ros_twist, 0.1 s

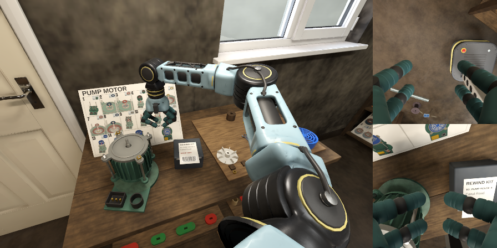R 518 -385 173, -2 0 -100, -74 -67 2, 18, tips 19 -17 109, 19 17 109, -19 17 109, -19 -17 109. L 303 401 241, 0 0 -100, 0 -100 0, 56, tips 19 36 131, 19 -36 131, -19 -37 131, -19 36 131. Base. Head -49 37. Camera 109 -64 573, 52 -60 -61, -76 -65 0

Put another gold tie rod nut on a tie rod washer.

right_twist: {linear: {x: 0.000, y: 0.000, z: 0.000}, angular: {x: -0.02, y: 0.00, z: 0.00}}
right_gripper: {position: 0.018}
right_thumb: {thumb_x: 0.000, thumb_y: 0.000, thumb_z: 0.000}
right_index: {index_x: 0.000, index_y: 0.000, index_z: 0.000}
right_middle: {middle_x: 0.000, middle_y: 0.000, middle_z: 0.000}
right_ring: {ring_x: 0.000, ring_y: 0.000, ring_z: 0.000}
left_twist: {linear: {x: 0.000, y: 0.000, z: 0.000}, angular: {x: 0.00, y: 0.00, z: 0.00}}
left_gripper: {position: 0.056}
left_thumb: {thumb_x: 0.000, thumb_y: 0.000, thumb_z: 0.000}
left_index: {index_x: 0.000, index_y: 0.000, index_z: 0.000}
left_middle: {middle_x: 0.000, middle_y: 0.000, middle_z: 0.000}
left_ring: {ring_x: 0.000, ring_y: 0.000, ring_z: 0.000}
cmd_vel: {linear: {x: 0.011, y: -0.161}, angular: {z: -0.01}}
head: {pan: 0.00, tilt: 0.00}
